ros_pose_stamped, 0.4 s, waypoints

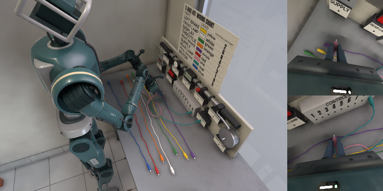R 507 8 77, 56 -9 -82, -14 -99 1, 12. L 495 257 83, 55 17 -82, 27 -96 -2, 11. Base. Camera 89 -765 908, 26 67 -70, 93 -36 0
right_pose: {position: {x: 0.5065, y: 0.0077, z: 0.0767}, orientation: {x: 0.952, y: -0.066, z: 0.297, w: 0.026}}
right_gripper: {position: 0.0117}
left_pose: {position: {x: 0.4953, y: 0.2571, z: 0.0828}, orientation: {x: -0.945, y: -0.129, z: -0.295, w: 0.049}}
left_gripper: {position: 0.0113}
base: {forward: 0.0000, left: 0.0000, turn_left: 0.000}

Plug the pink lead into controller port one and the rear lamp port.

right_pose: {position: {x: 0.5833, y: 0.0204, z: 0.0626}, orientation: {x: 0.954, y: 0.004, z: 0.298, w: 0.004}}
right_gripper: {position: 0.0004}
left_pose: {position: {x: 0.5554, y: 0.2290, z: 0.0791}, orientation: {x: -0.955, y: 0.001, z: -0.297, w: 0.005}}
left_gripper: {position: 0.0000}
